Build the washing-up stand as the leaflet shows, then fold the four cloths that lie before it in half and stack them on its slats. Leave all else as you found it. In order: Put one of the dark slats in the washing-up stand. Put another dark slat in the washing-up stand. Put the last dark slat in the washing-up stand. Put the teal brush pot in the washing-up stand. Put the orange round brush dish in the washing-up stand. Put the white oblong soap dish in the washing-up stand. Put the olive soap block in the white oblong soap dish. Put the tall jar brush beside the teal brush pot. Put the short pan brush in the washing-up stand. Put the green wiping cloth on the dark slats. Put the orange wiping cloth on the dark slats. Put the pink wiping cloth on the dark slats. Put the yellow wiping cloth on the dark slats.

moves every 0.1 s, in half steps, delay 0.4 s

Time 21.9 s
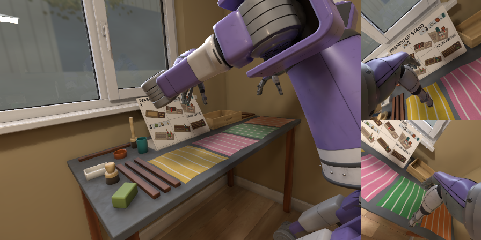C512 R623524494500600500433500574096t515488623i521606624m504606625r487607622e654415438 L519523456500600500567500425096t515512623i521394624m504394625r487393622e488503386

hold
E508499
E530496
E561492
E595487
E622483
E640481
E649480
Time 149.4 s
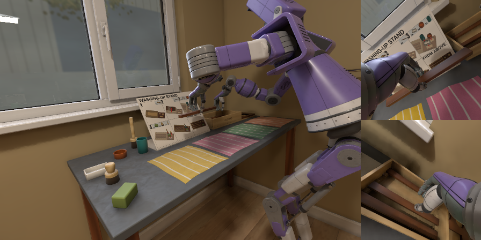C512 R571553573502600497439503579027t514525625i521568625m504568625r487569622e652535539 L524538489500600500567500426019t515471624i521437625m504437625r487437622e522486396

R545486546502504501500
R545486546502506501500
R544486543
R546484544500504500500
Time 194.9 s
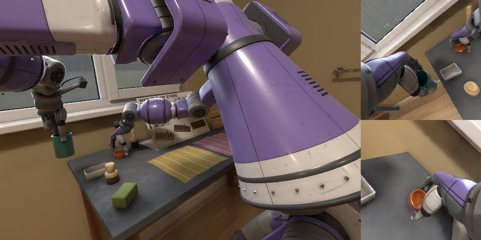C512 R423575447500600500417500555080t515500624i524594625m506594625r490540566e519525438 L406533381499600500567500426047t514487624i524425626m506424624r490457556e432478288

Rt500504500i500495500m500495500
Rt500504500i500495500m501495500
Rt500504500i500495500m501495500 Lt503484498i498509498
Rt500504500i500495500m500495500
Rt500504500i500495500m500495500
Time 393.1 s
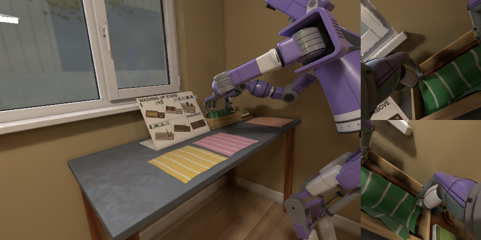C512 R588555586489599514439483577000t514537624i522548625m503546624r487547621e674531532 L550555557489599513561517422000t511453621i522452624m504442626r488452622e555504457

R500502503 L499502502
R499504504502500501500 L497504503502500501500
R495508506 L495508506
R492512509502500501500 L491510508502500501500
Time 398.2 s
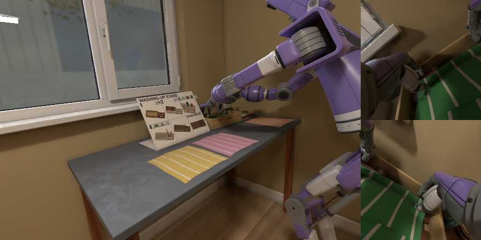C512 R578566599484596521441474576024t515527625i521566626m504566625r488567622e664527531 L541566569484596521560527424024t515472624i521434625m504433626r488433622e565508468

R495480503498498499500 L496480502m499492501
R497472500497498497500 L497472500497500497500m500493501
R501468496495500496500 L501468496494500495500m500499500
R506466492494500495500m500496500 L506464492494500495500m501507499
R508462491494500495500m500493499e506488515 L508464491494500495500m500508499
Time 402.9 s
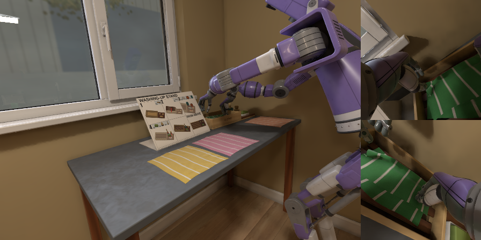C512 R584568584508599490439512578000t514547623i523549625m504549625r488547622e660523533 L543552566490599513561517423024t515472624i521434625m504433625r488433622e560501465

R501502486
R504502485
R504502485
R503502487
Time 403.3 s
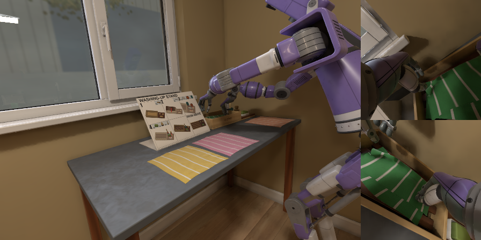C512 R585568581508599491439512578000t513548623i523548625m503550625r488547622e662525532 L543552566490599513561517423024t515472624i521434625m504433625r488433622e560501465

R502502488
hold
hold
hold
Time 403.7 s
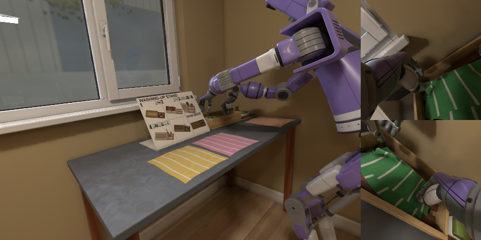C512 R585568578508599491439512578000t513548623i523548625m503550625r488547622e664527531 L543552566490599513561517423024t515472624i521434625m504433625r488433622e560501465

hold
hold
hold
hold
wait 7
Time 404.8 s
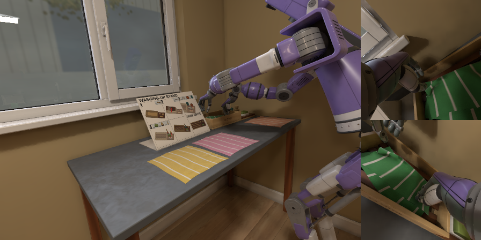C512 R586568577508599490439512578000t513548623i523548625m503550625r488547622e664528530 L543552566490599513561517423024t515472624i521434625m504433625r488433622e560501465

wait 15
R499500507
R498500512
R499500514
R499500514
R499500514
R499502514
R499502514
R497502516
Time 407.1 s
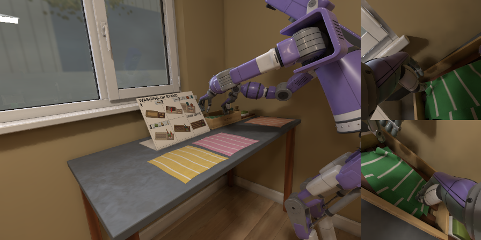C512 R585568579508599490439512578000t513548623i523548625m503550625r488547622e663527531 L543552566489599513561517423024t515472624i521434625m504433625r488433622e560501465

R497502516
R499502514
Ri496485493
hold
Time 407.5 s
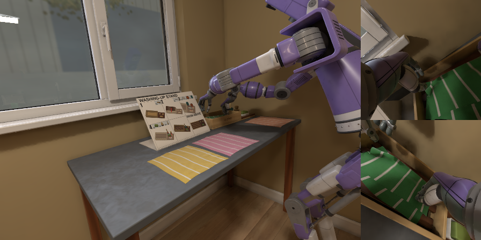C512 R585568582508599490439512578000t513548623i523548625m503550625r488547622e662525532 L543552566489599513561517423024t515472624i521434625m504433625r488433622e560501465

hold
hold
hold
hold
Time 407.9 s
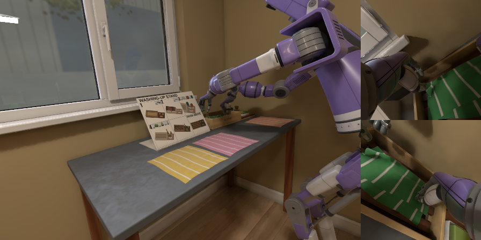C512 R585568585508599490439512578000t513548623i523548625m503550625r488547622e661523533 L543552566489599513561517423024t515472624i521434625m504433625r488433622e560501465

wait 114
R500494500
R500486500
R499472502
R501460498
R512452492
R525454482502498501500t503500501i499499500m501499500r500502500
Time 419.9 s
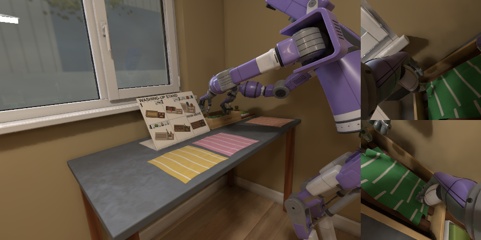C512 R585567585508599490439512578000t513548622i522548625m503550625r488547622e661523533 L543552566490599513561517423024t515472624i521434625m504433625r488433622e560501465

R543466473t502498500i500501500m501500500r500504500e552522506
R556480463502498501500t501497501i501502501m500501501
R562486458502496501500t501498500
R561492456502496501500t501500499i500499500
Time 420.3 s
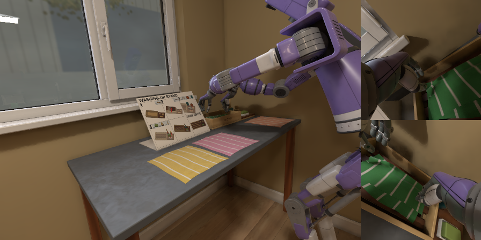C512 R586559583507599491438512578000t512548623i522548625m503550625r488547622e662522534 L543552566490599513561517423024t515472624i521434625m504433625r488433622e560501465

R561500459
R564512462500498500500
R566518463
R563520463497498500500m500499500
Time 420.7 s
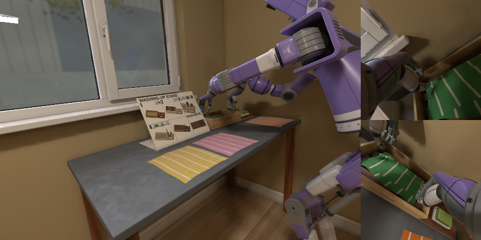C512 R598554575506600493436509577000t513545623i523551626m503551626r488550622e675529534 L543552566490599513561517422024t515472624i521434625m504433625r488433622e560501465

R563522463
R563522463498498499500m500499499
R563522463
R563522463498498499500t500501500
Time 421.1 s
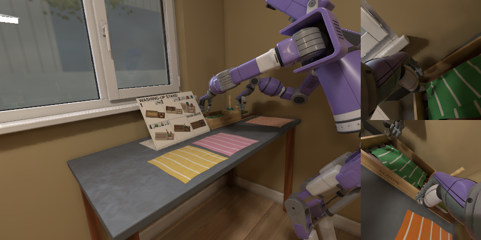C512 R612556567505600494436508576000t513545623i523551626m503551626r488551622e689535530 L543552566490599513561517422024t515472624i521434625m504433625r488433622e560501465

R563522463
R560522466500498500500
R553530469
R544540471e558494472
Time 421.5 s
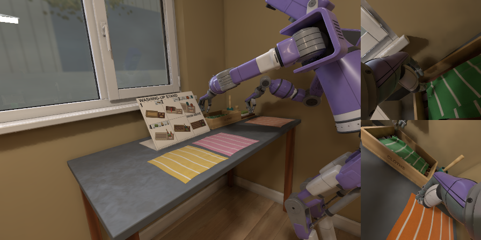C512 R626561559505600494435508575000t513544623i522551626m503551626r488551622e704539525 L543552566490599513561517423024t515472624i521434625m504433625r488433622e560501465

R526542480
R516542487
R508532493t501500500
R503520497
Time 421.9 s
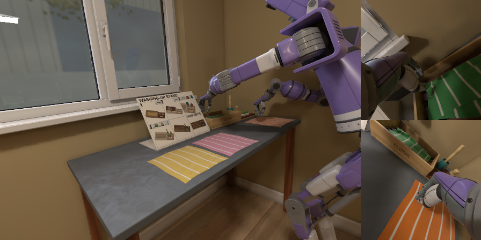C512 R638567551505600494434508574000t513545623i522551626m503551626r488551622e720539518 L543552566490599513561517423024t515472624i521434625m504433625r488433622e560501465

R501516498
R500514500t500500499
R500512500
R500510500t500501500
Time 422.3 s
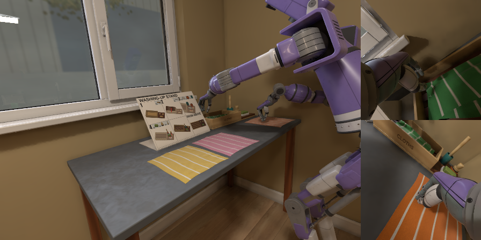C512 R641574549505600494434508574000t513544623i522551626m503551626r488551622e726539513 L543552566490599513561517423024t515472624i521434625m504433625r488433622e560501465

R500506500t501501500
R500504500
Rt502511496i499492497m501496498r500496500
Rt503521491i498486494m501493497
